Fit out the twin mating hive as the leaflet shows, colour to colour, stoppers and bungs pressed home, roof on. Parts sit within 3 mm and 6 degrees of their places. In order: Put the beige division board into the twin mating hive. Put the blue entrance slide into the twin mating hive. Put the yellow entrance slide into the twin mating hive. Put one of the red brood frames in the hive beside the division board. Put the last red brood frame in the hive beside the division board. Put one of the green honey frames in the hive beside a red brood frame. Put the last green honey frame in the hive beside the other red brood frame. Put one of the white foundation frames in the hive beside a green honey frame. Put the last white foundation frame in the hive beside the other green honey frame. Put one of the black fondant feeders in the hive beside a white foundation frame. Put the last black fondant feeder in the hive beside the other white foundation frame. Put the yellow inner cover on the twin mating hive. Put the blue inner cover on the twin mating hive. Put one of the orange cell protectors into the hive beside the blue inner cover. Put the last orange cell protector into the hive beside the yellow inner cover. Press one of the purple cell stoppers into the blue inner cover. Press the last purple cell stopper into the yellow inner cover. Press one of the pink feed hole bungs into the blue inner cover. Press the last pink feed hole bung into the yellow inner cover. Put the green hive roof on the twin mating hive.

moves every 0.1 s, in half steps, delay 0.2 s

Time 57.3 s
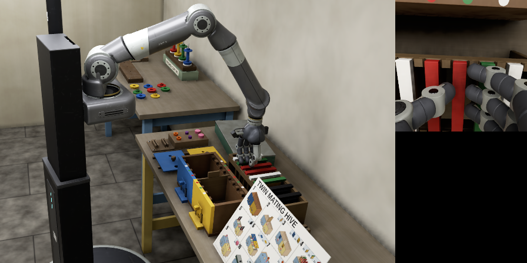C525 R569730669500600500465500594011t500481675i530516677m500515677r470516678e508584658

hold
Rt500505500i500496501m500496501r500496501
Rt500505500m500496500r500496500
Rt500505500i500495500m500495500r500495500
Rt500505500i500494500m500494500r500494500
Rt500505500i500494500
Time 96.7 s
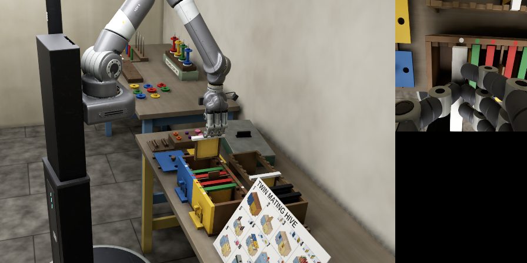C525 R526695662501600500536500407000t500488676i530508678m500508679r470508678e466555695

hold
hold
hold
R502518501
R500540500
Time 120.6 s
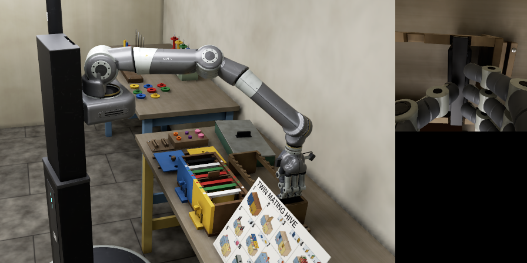C525 R599731615500600500536500407002t500486676i530511678m500512678r470510679e518621654

Rt500507496i500496498m500497498r500495497
Rt500515492i500492496m500493496r500491495
Rt500522487i500488493m500489494r500487493
Ri500488494
R500498500
R500482500
R500460500
R500434500
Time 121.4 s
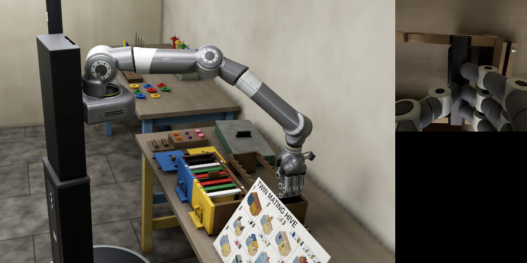C525 R599731615500600500536500407000t500488676i530508678m500508677r470508678e518620655

R500414500
R500402500
R497400501
R487402498e485444517
R472410493e481440520
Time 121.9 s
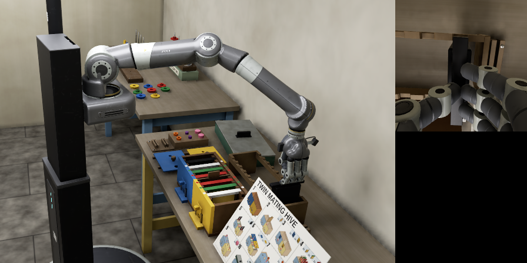C525 R599713615500600500536500407000t500488676i530508678m500508677r470508678e516608657

R444440488
R418472480
R405490476
R402496477
R402500477
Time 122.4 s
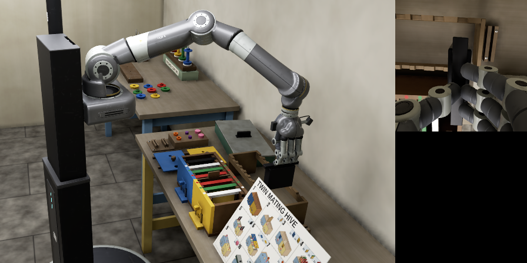C525 R588694612501600500536499407000t500488676i530508678m500508677r470508678e509589663

R402500477
R402498477
R405498476e472458502
R413504478
R426512482
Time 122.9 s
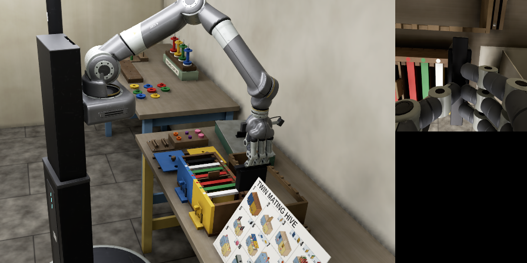C525 R560693606501600500536500407000t500488676i530508678m500508677r470508678e500573665

R454522489
R482524496
R496516500
R500504500
hold
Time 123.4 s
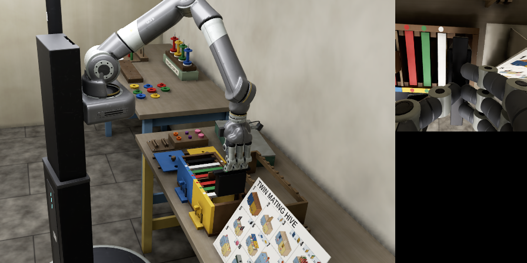C525 R544698602500600500536500407000t500488676i530508678m500508677r470508678e497568663

hold
R502516501
R500540500
R500564500
R500580500
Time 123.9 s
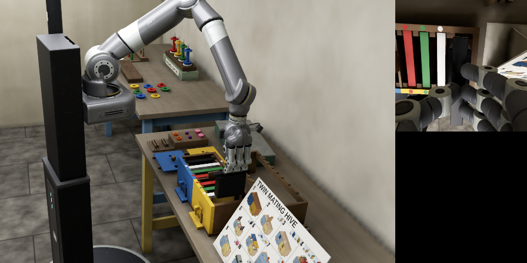C525 R544701602500600500536500407000t500488676i530508678m500508677r470508678e499571663

R500584500
R500576500
R497558501
R497540501
R500528500
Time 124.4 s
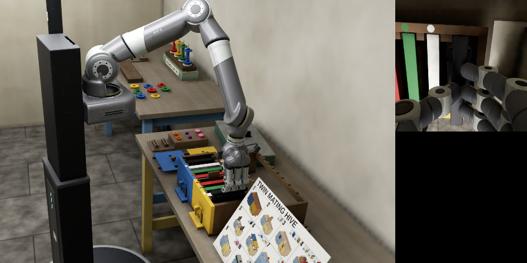C525 R544721602500600500536500407000t500488676i530508678m500508677r470508678e506581659

R500522500
R500512500
Re502506505
hold
hold
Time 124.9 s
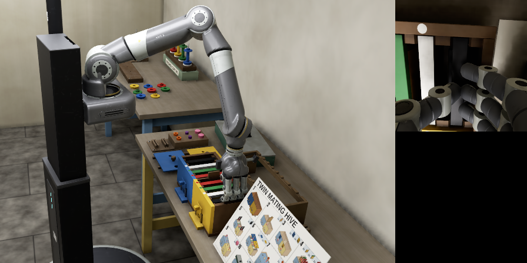C525 R544729602500600500536500407000t500488676i530508678m500508677r470508678e509586657

R499500502t500522488m500490495r500487494
Rt500515492i500493496m500494497r500492496
Rt500503497i500502498m500503499r500502498
R500500500t500494500i500509500m500508501r500509500
Rt500492501i500509501m500509501r500509500
Ri500509501r500510501
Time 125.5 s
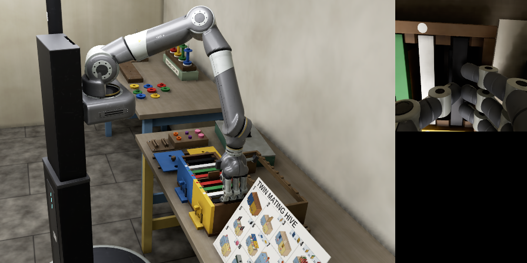C525 R544729602500600500536500407000t500488675i530509678m500509677r470509678e509587658

Ri500508501m500507501r500508501
Ri500508501m500506501r500508501
R503498495i500507502m500506502r500507502
R503484495i500507503m500506502r500507503
R500464496m500506502
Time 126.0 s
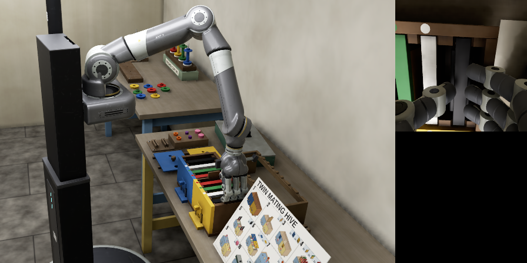C525 R544729602500600500536500407011t500481676i530516677m500515677r470516676e509586658

R497438501i500503501m500502501r500503501
R495422515i500497500m500498500r500497500
R482442547i500496499m500497499r500496499
R472472575i500496499m500497499r500496499
R469490585
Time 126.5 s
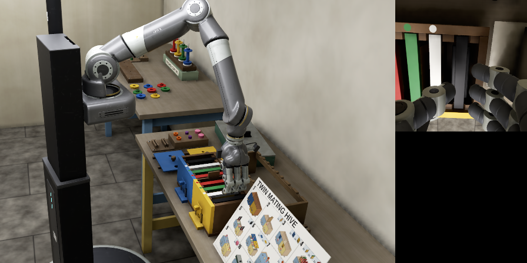C525 R544716603501600500536499407017t500480676i530522679m500521679r470522679e504578661

R470498579
R476500557
R487500536
R494500517
hold
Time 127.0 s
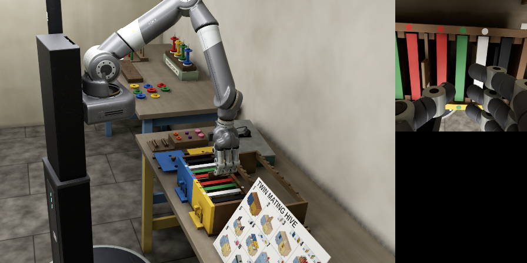C525 R536712623500600499536499407014t500480676i530518678m500518678r470518678e495569674

hold
hold
Rt500496501i500505502m500503501r500505502
Rt500479506i500521505m500521505r500521505
Rt500458507i500571499m500547506r500571499
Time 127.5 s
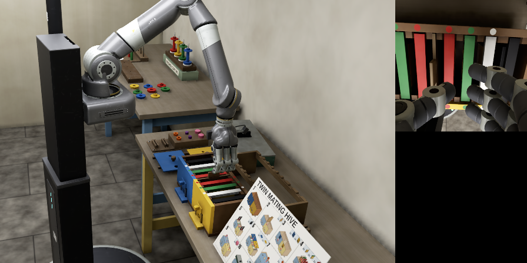C525 R535712625500600500536500407014t500480676i530518678m500518678r470518678e494569675

Rt500439501i500582489m500562500r500582489
Rt500445494i500573479m500552494r500573479
Rt500464492i500544478r500544478
Rt500481494i500522485m500512496
Rr500510491
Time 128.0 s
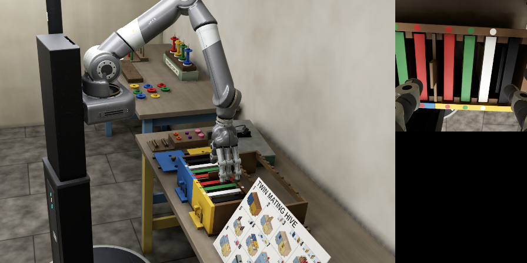C525 R535712625500600500536500407130t500425682i530601673m500579682r470601673e494569675

Rt500496499i500505496r500505495
R499500511t500507500m500492500
R498502530t500512500m500488500
R497504556500498500500m500489499e482500540
R494504581498496499500t500509499m500490500
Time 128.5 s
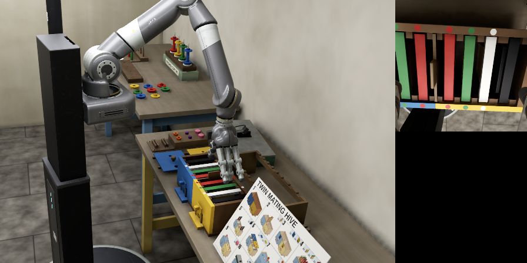C525 R535712626500600500536500407152t500409677i530623659m500588679r470620661e494568676

R492504598498496499500t500507499m500489500
R491504605498496499500t500507499m500488500
R491506605498496499500t500507500m500489500
R493508606500496500500t500507500m500489500
R492506607500496500500t500508500m500488500
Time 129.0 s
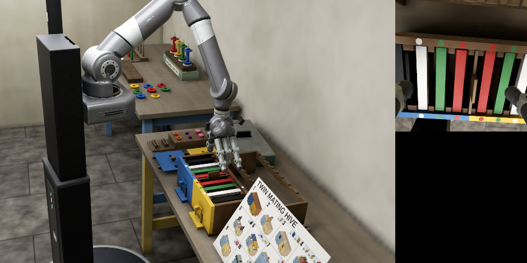C525 R534713648501600498539498408121t500424676i530624657m500569678r470620661e486568690

R492506607500496500500t500508500m500488500
R493506606500496500500t500509500m500488500
R493506606498496499500t500509500m500488500e453518559
R493504606498496499500t500509500m500488500e451520559
R490504607500496500500t500510500m500488500e455520551
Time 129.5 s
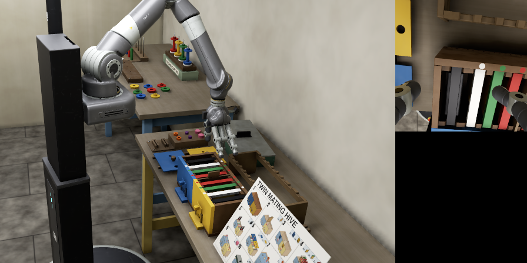C525 R531715678501600498542497409093t500434676i530624657m500551678r470620661e474570706

R493506606500494500500t500510500m500488500
R493508606t500510500m500488500
R494514604501496498500t500511500m500494500
R494528599501496498500t500512500m500494500
R494550586500496500500t500512500m500497500
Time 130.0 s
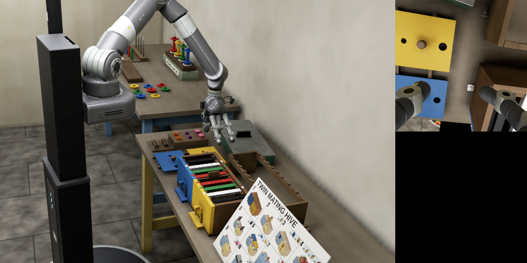C525 R529717708501600496545496411062t500448676i530624657m500533678r470620661e461576721

R496574567t500512500
R498588546501498498500t500513500
R498590521t500505499i500498501m500491498r500504496
R499576506t500503500i500500499m500499500r500505495e518558513
R501554498t500506498i500499500m500494498r500505496e514540507
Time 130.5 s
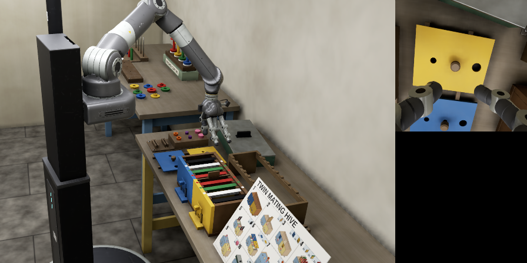C525 R528733729502600495548495412040t500464676i530624657m500528678r470620661e458592731

R501532498t500503500i500502499m500504501
R501512498i500501500
R501502498500500500500i500501500r500504496
hold
Rm500501500
